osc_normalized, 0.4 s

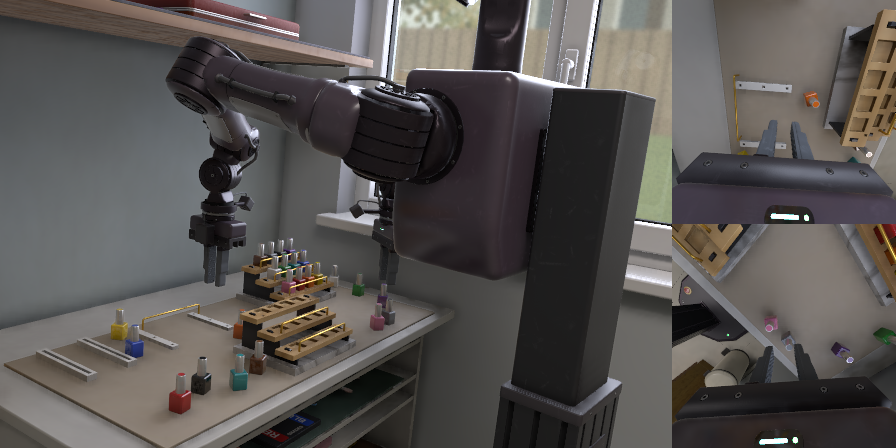R 387 -249 117, 0 0 -100, 87 -48 0, 29. L 559 90 120, 0 0 -100, -99 -12 0, 19. Base. Camera -401 857 470, 64 -75 -18, -74 -66 9

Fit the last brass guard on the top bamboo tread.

[0.000, 0.000, 0.000, 0.000, 0.000, 0.000, 0.47, 0.473, 0.184, -0.089, 0.000, -0.001, -0.016, 0.65, 0.000, 0.000, 0.000]
